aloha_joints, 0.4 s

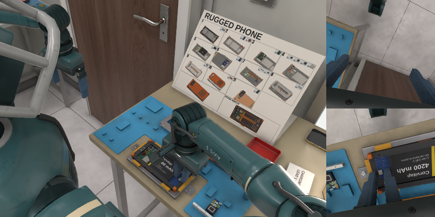R joints 110 48 -109 125 -81 80 -107, 361 -170 878, 0 0 -100, -1 100 0, 14. L joints 132 63 -108 132 117 -93 77, 305 231 982, 0 1 -100, -18 98 1, 110. Torso joints 291. Base. Camera 15 -400 1495, 55 49 -68, 68 -73 3
[2.309, 1.104, -1.888, 2.308, 2.036, -1.626, 1.347, 1.00, 1.925, 0.842, -1.899, 2.181, -1.409, 1.393, -1.864, 0.13, 0.291, 0.000, 0.000, 0.000]

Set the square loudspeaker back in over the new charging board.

[2.308, 1.103, -1.888, 2.308, 2.036, -1.626, 1.347, 1.00, 1.956, 0.998, -1.891, 2.204, -1.398, 1.458, -1.987, 0.26, 0.291, 0.000, 0.000, 0.000]
